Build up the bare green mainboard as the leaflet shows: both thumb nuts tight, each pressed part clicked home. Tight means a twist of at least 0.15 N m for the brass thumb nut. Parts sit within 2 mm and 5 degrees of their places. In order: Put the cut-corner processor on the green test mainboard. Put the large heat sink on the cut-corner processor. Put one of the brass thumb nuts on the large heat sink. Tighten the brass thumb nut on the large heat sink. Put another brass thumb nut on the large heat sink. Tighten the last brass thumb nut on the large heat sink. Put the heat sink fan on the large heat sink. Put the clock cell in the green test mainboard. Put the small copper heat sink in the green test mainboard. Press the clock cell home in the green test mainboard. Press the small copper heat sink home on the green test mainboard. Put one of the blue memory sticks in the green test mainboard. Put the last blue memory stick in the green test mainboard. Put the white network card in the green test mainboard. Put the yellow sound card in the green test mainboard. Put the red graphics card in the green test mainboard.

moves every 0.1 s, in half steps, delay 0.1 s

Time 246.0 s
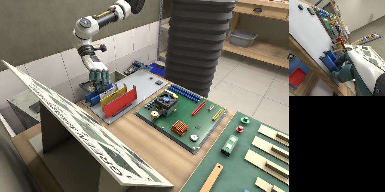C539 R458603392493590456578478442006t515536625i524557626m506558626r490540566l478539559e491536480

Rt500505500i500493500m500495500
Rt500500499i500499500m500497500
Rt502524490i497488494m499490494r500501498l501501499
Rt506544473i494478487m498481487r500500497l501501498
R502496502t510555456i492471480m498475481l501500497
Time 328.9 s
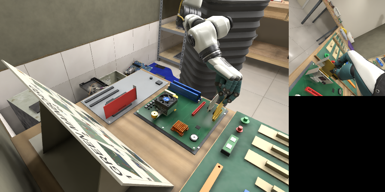C539 R570589359495593464577481439000t515543623i524552626m506552625r490543556l478542551e557553468

hold
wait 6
R501500504497502496500
R501504504495502491500
R499504504
hold
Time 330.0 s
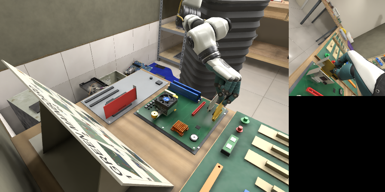C539 R570590359498593463575477438000t515543623i524552626m506552625r490543556l478542551e556553469

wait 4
Rt510546465m497471478
hold
hold
R502500502
R502502502
R502504502
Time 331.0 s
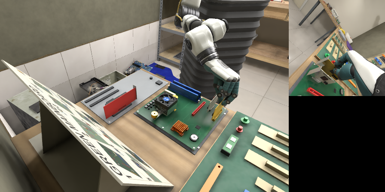C539 R570591359498593462575476438000t515543623i524552626m506552625r490543556l478542551e556553469

R502502502
R502502502
R502502502
hold
Ri490467478
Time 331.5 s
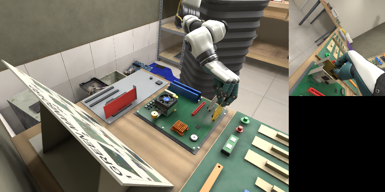C539 R570592359498592462575476438000t515543623i524551626m506552625r490543556l478542551e556553469

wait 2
R501506504
R501512504
R499520504498500500500
R499524504
R497530505
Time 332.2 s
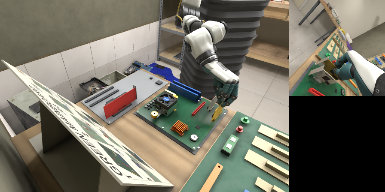C539 R570592359499592460575475439000t514543623i524552626m506552625r490543556l478542551e556553470

R495534505500500500500
R493540505t510548461i491470481m497472480
R490544503502500502500
hold
hold
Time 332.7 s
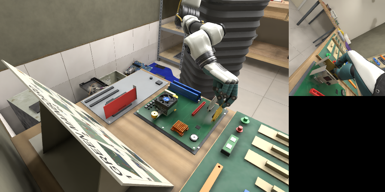C539 R570594359499591458575473440000t514545622i524553626m506554625r490543556l478542551e556553470

R495536505
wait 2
R497528505
R497520505
R499514504
R499506504
R501498504
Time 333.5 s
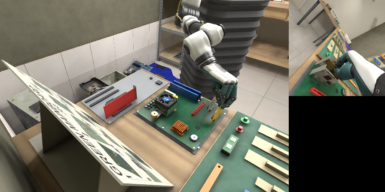C539 R570594359499591459575473439000t514545622i524553626m506554626r490543556l478542551e556553470

R501492504
R503492504
hold
hold
Rt504528485i495483492m498484491
Rt501500500i500499500m500499500
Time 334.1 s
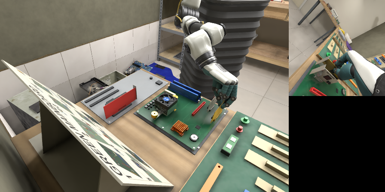C539 R570593359498592460575474439000t515544622i525552626m507553626r490543556l478542551e556553471

Rt500498500i499502500m500502500
Rt499497500i498504500m499504500
Rt500494500i499510500m500507499r500499502l500499501
Rt500491501i499508499m499507499r500497504l501498505
R500496500t500494501i499505499m499504499r500499505l500499504
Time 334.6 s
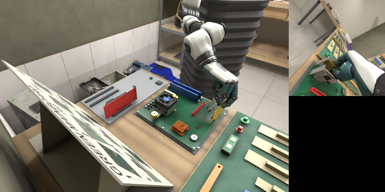C539 R570593359498592460575475439006t515538623i524559626m507559625r490542557l478541551e556553471

R500496500t500497501i499500499m499501500r500499503l501498504
Ri500499500m500499500r500501504l501499504
Rl501499504
R502488502i500499500r500501503l500501503
R502474502r500500502l500500502
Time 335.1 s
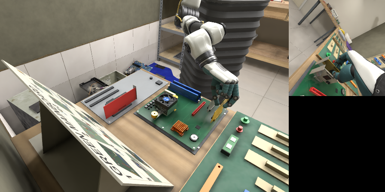C539 R570593359498592460575475439013t515533624i524561625m506561625r490542564l479539558e556553471

R486462504
R459462508500500502500r500499501
R427470511501502506500r500499501
R403478512499504510500
R391484514499504510500r500499501
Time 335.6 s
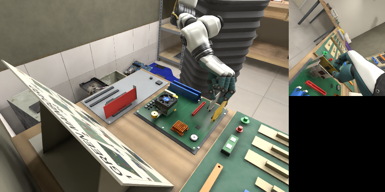C539 R558586360495592460575477438013t515533624i523561625m506561625r490541565l478539559e545550472

R387490517499504510500
R389492517499504510500
R389494517500504512500
R389494517500502512500
R389496517500504512500
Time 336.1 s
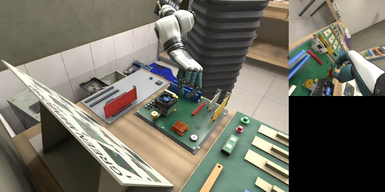C539 R533584363487591460575483436013t515533624i523560625m506561625r490540566l479539559e527541476

R387498517498504510500
R389498517498504510500
R389500517499504510500
R391502514500504512500
R399504513499504510500
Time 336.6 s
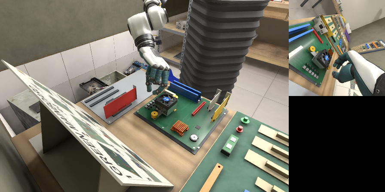C539 R503585367477589460574490434013t515533624i523560625m506561625r490540566l479539559e515531477

R411504513499502510500
R423504512499502508500
R439504509499502506500
R455508509499502504500
R469510507501502504500
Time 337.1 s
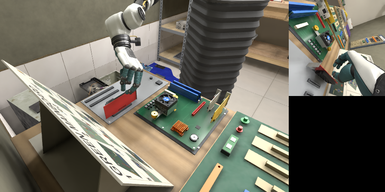C539 R485587370471587460574493433013t515533624i523560625m506561625r490540566l479539559e512526474

R484508504
hold
R502498502
hold
hold
R502502502498500500500t500495500i500505500m500505500
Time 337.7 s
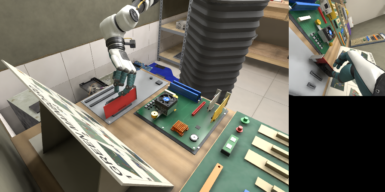C539 R483589370470587460573494432013t515533624i523560625m506561625r490540566l479539559e513526473

R500510502
R500520502
R502524502
R502524502
R502522502
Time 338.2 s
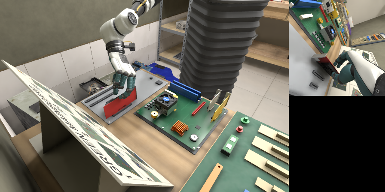C539 R482594370470586459573494432022t515528624i523565625m506566625r490540566l479539559e515528470

R502514502
R504508501
R505502503
hold
hold
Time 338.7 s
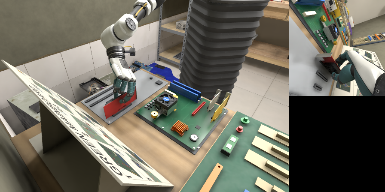C539 R482597370470586459573494432022t515528624i523565625m506566625r490540566l479539559e517528469

hold
R502496502
hold
Rt500505500i500496500m500496500
hold
Ri500496500m500496500
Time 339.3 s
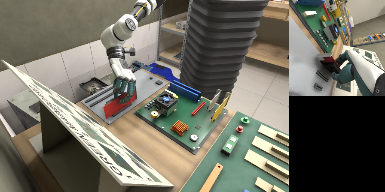C539 R482597370470586459573494432016t515532624i524563625m506563625r490540566l479539559e517528468

Rt500504500i500495500m500495500
Rt500503500
Rt500503500i500499500m500500501
Rt501509497i499495498m500495498
Rt504531485i497484493m499484492r500500497l500501498
Rt508547468i495473486m498474484l501500497
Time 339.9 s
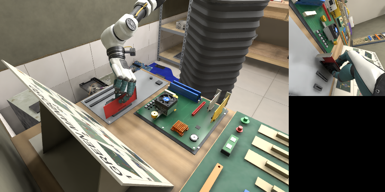C539 R482597370470586459573494432009t515536624i524560625m506560626r490540566l479539559e517528468

Rt509550462i495470484m498472481r500500497l501501497
Rm498472482r500500497l501501497
Ri494470484r500500497
Rt510548464r500500497l500500498
Rr500500497l500500498
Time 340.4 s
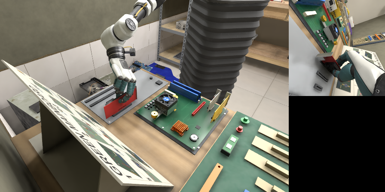C539 R482597370470586459573494432006t515538623i524559625m506560625r490540560l479540554e517528468

hold
Rm498471481r500501497l500501498
hold
R503494504
R503492504r500501499l500501499
hold
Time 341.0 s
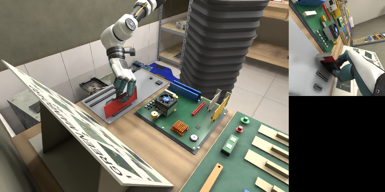C539 R482597370470586459573494432006t515538623i524559625m507559625r490541557l478541552e517528468

hold
Rt509548464r499501499l500500499
hold
R503492504
R503478504
R509462503
R533446501
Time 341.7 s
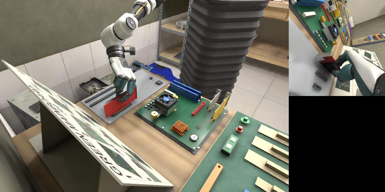C539 R482594370470586460573494432006t515538623i524559625m507559625r490542556l478542551e515528470

R563440501
R593438500
R607442500500500502500
R617448499502500502500
R619454498
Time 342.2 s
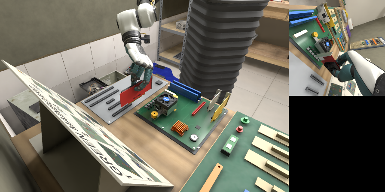C539 R502581370469586460573495432006t515538623i524559625m507559625r490542556l478542551e512530482

R619460496502500500500
R621468496
R623476496502500500500
R623484498
R621496498502500502500
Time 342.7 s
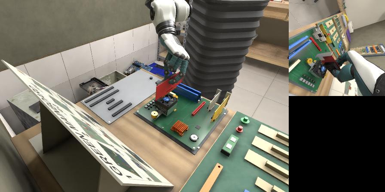C539 R533575369469587462573497432006t515538623i524559625m507559625r490542556l478542551e525542481

R619510498
R605528499
R585542498
R553552500500498502500
R533552501
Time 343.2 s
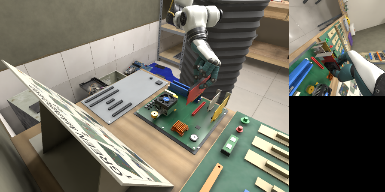C539 R553584368468587462574498432006t515538623i524559625m507559625r490542556l478542551e550554479

R514542502
R506530501
R502514502
hold
hold
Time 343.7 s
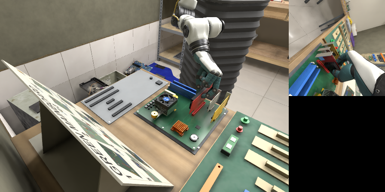C539 R554590368468587462574498433006t515538623i524559625m507559625r490542556l478542551e553556480

hold
R502496502
R502498502
R502498500
R502498500
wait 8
R500500502500500498500t508548465i494469483r500501500
R500504502497498496500
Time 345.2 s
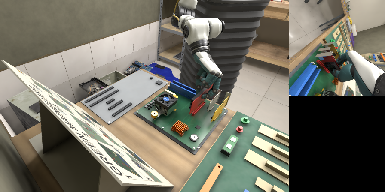C539 R554590368468587462574498433006t515538623i524559625m507559625r490542556l478542551e553555479

R500506502
R500504502
R502504502
R504504501
R504504501
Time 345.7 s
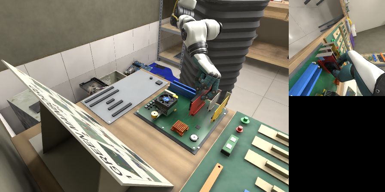C539 R554592368470587461574496433006t515538623i523559625m507559625r490543556l478542551e553556480

R502504502
hold
hold
hold
R500504502
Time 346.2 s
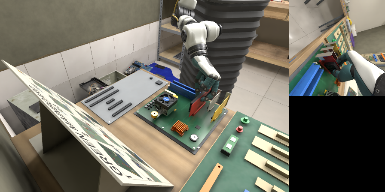C539 R554593368470587461574496433006t515538623i523559625m507559625r490543556l478542551e553556480

R500510502
R500514502498500500500
R500518502
R498524502
R497530505
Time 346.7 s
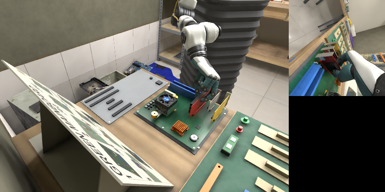C539 R554594368470586459575495434006t514538623i523559625m507559625r490543556l478542551e553556481

R497536505
R497542505t510549462i495470484m498472482
hold
hold
R494540503506500501500
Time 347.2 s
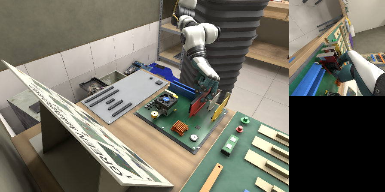C539 R554595368470585457574493434006t513538622i523559625m506559625r490543556l478542551e553556481

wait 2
R496530503
R498522502
R498514502508500499500
R500506502
R500498502
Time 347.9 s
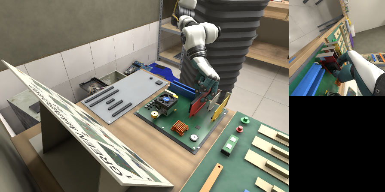C539 R554595368470586459574494434006t514538622i523559625m506559625r490543556l478542551e553556481

R502492502
R502492502
hold
R502492502
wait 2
Rt504529486i497484494m499485493
Rt499500500i500499500m500499500
Rt500498500i500502500m500502500
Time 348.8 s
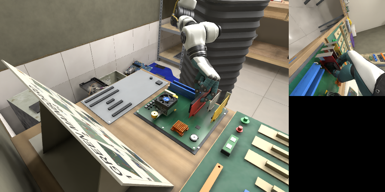C539 R554594368470587460575495434008t515537623i523560626m506560626r490543556l478542551e553556481

R502494502t500496500i500504500m500504500
Rt500493499i500506499m500506499r500499502l500499501
Rt500493501r500500504l501497503
Rt500495501i500502500m500501500r500499505l501498505
Rr500499503
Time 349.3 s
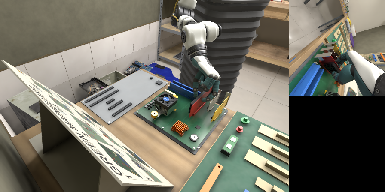C539 R554594368470587460574495433023t514528624i524566625m506566625r490542560l478539554e553556481

Rr500497504
Rt501501500i500499500r500498504l500501503
R502488502
R502474502r500500502
R501448504r500500502l500500501
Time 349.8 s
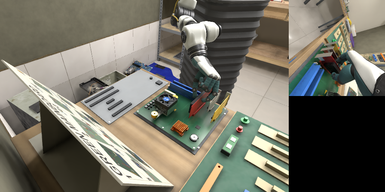C539 R554592368470587460574495433021t515529624i524565625m506565625r490540565l478540558e553556481

R499424510
R498408527
R495402549l501500501
R494412566
R491426572l501499501
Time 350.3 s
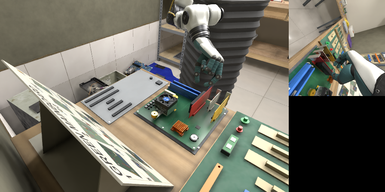C539 R553575374470587460574495433021t515529624i524565625m506565625r490540566l478540559e543553485

R493446572
R494464566
R496482551
R499498535
R501506518
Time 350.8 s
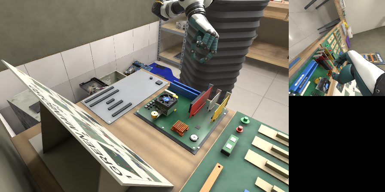C539 R551565389470587460574495433021t515529624i524565625m506565625r490540566l479539559e527546497

hold
hold
hold
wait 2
R502500498
hold
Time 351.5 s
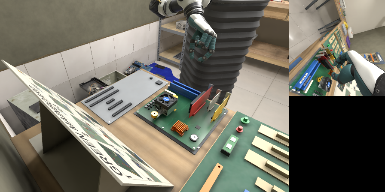C539 R551566391470587460574495433021t515529624i524565625m506565625r490540566l479539559e526545498

hold
hold
hold
hold
hold
